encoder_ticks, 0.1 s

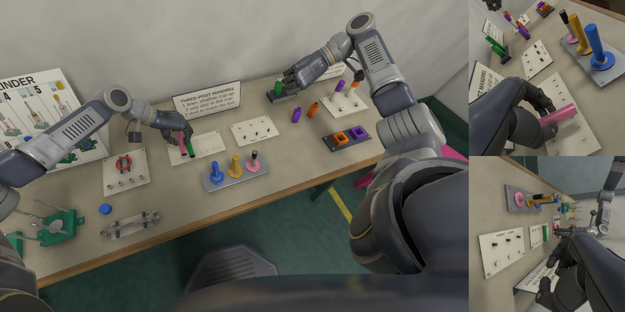R joints 48 72 -58 42 105 -102 -145, 577 -319 176, 50 38 -78, -61 79 0, 6, tips 17 32 106, 18 62 108, 6 43 74, -10 40 66, -21 39 60. L joints 32 71 -91 70 105 -59 -57, 526 60 76, -2 -2 -100, -9 100 -2, 14, tips 15 -33 124, 24 -61 126, 6 -62 125, -10 -40 59, -21 -39 54. Torso joints 589. Base. Head -14 59. Camera 101 -17 635, 50 -13 -86, -25 -97 0
2593,2862,1393,2531,3248,885,396,6,17,32,106,18,62,108,6,43,74,-10,40,66,-21,39,60,2417,2860,1013,2841,3239,1373,1405,14,15,-33,124,24,-61,126,6,-62,125,-10,-40,59,-21,-39,54,589,0,0,2048,1883,2717

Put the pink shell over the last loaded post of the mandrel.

2592,2862,1393,2530,3248,886,395,6,17,32,107,19,62,108,6,44,73,-10,40,66,-21,39,60,2420,2913,972,2981,3129,1463,1550,0,17,-54,117,22,-49,122,5,-53,121,-10,-41,57,-21,-40,53,590,0,0,2048,1884,2717
